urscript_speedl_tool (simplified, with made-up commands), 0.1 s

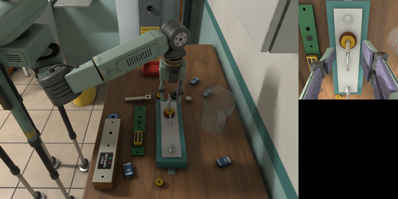R 69 561 617, 0 100 0, 100 0 -2, 46. Base. Camera 702, -1 68 73, 100 2 0

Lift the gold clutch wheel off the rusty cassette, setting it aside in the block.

speedl(in_tool([0.003, 0.001, 0.114, 0.00, 0.00, 0.00]), a=5)
rq_move(157)
set_base([0.000, 0.000, 0.00])
